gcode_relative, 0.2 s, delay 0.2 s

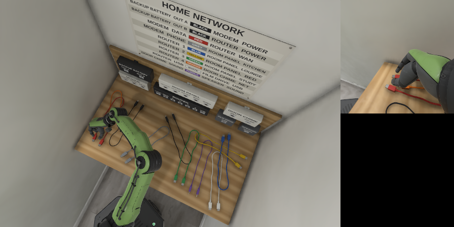R 484 -323 871, -23 52 -82, 91 42 1, 11, tips 15 28 125, 15 65 125, 6 43 74, -10 40 66. Base. Camera 18 -441 2063, 23 -20 -95, -67 -74 -1

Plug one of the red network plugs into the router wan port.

G91 G1 X0.0 Y0.0 Z0.0 A0.0 B0.0 C0.0 S11.5
M100 (base) 14.1 -0.3 -3.0
